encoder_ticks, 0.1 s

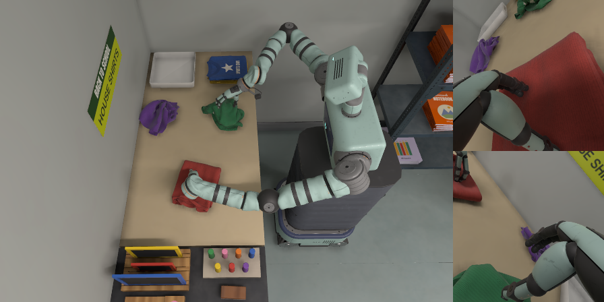R joints 67 83 -56 129 61 -64 83, 527 -216 942, 25 7 -97, 94 24 26, 64, tips 13 1 105, 18 77 106, 3 78 105. L joints 72 23 -18 43 97 -96 -34, 663 127 826, 0 0 -100, -24 97 0, 81, tips 13 10 103, 18 -89 104, 3 -89 105. Torso joints 187. Base. Camera 515 744 2129, 1 -52 -86, -100 0 -1
2815,2990,1406,3518,2737,1316,2990,64,13,1,105,18,77,106,3,78,105,2865,2308,1846,2533,3149,955,1666,81,13,10,103,18,-89,104,3,-89,105,187,0,0,2048

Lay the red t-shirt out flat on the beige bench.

2815,2990,1406,3518,2737,1316,2990,64,13,2,105,18,77,106,3,77,105,2867,2307,1846,2527,3148,958,1661,81,13,10,104,18,-89,104,3,-89,105,187,0,0,2048
